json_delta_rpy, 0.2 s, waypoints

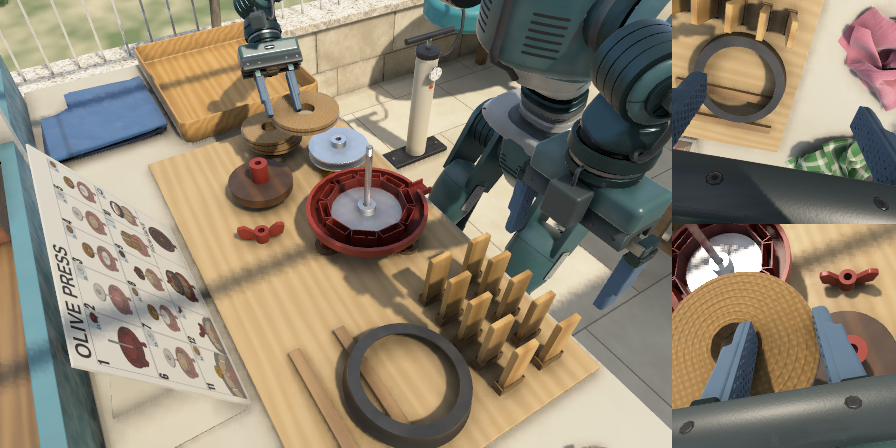R 460 -202 205, 14 73 -66, 98 -17 1, 43. L 403 356 305, 0 0 -100, 0 100 0, 110. Base. Camera 768 524 694, -35 -61 -71, -86 51 -1

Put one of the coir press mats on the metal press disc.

{"right": {"position": {"x": -6.1, "y": 48.9, "z": 28.8}, "grip": 0.30}, "left": {"position": {"x": -0.1, "y": -0.1, "z": -0.5}}, "base": {"forward": -0.2, "left": -0.1, "turn_left": 0.0}}
